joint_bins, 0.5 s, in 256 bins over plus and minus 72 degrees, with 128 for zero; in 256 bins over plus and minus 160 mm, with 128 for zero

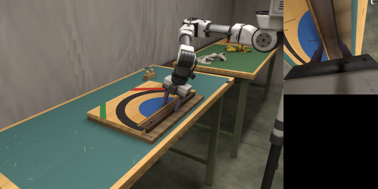R joints 9 95 -101 126 -107 86 29, 531 308 46, 28 0 -96, -96 0 -28, 52. Torso joints 690. Base. Camera 83 1119 488, 55 -74 -39, -81 -59 -3

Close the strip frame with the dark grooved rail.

129 128 128 126 128 127 125 119 128 128 128 128
